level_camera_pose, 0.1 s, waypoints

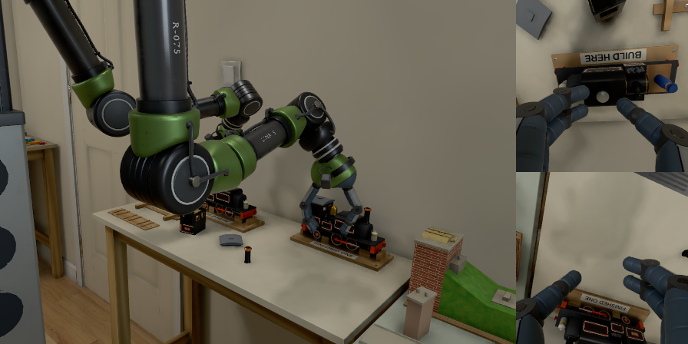R 161 321 813, 0 100 0, -96 0 27, 46, tips 0 -32 145, 12 31 147, -12 31 147. L -70 318 1167, 3 100 -3, -64 4 77, 31, tips 0 25 146, 12 -23 147, -12 -22 146. Base. Camera 452, 1 25 97, 100 -4 0
R540580453500600500404500527046t500500500i500500500m500500500 L483579542503600497436504577031t500500500i500500500m500500500 B500500500

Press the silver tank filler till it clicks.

Rt500501500 L485579539503600496436504577045t500507500i500492500m500492500
